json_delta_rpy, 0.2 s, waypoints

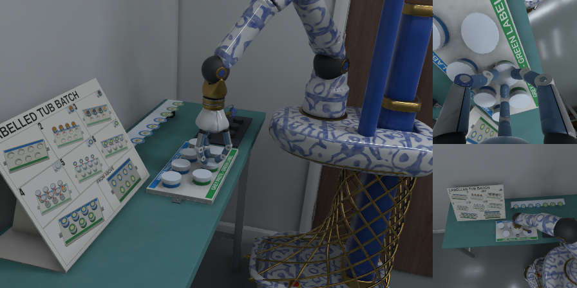R 378 326 52, 1 1 -100, -50 87 0, 25, tips 0 -21 146, 18 10 146, -18 10 146. Base. Camera 192 1422 578, 14 -91 -40, -98 -18 6

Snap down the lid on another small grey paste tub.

{"arm": {"position": {"x": -0.1, "y": 0.1, "z": -10.2}, "rotation": {"roll": 0.0, "pitch": 0.2, "yaw": -0.1}, "grip": 0.16, "thumb": {"thumb_x": 0.0, "thumb_y": 1.0, "thumb_z": 0.0}, "index": {"index_x": -3.0, "index_y": -1.0, "index_z": 0.0}, "middle": {"middle_x": 2.0, "middle_y": -1.0, "middle_z": 0.0}}}
